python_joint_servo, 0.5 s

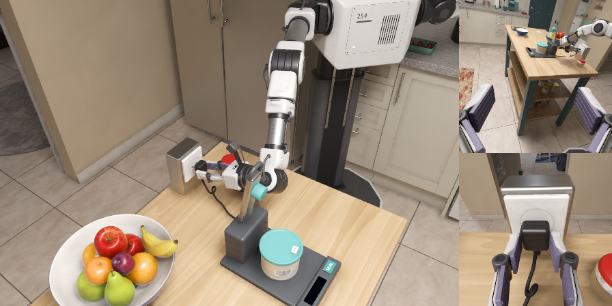R joints 96 24 51 -70 -92 -41, 507 -651 101, -62 -74 -25, -76 65 -1, 35. L joints 169 73 105 16 -51 86, 517 365 352, 40 -90 -14, -89 -42 16, 96. Torso joints 754. Camera 1371 -693 868, -77 10 -63, 16 99 -4
right.servo_j([1.675, 0.420, 0.892, -1.222, -1.604, -0.709])
right.gripper.move(0.035)
left.servo_j([2.950, 1.271, 1.826, 0.277, -0.888, 1.504])
left.gripper.move(0.096)
torso.move(0.754)

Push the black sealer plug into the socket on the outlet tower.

right.servo_j([1.680, 0.438, 0.908, -1.231, -1.602, -0.707])
right.gripper.move(0.020)
left.servo_j([2.965, 1.284, 1.831, 0.254, -0.883, 1.524])
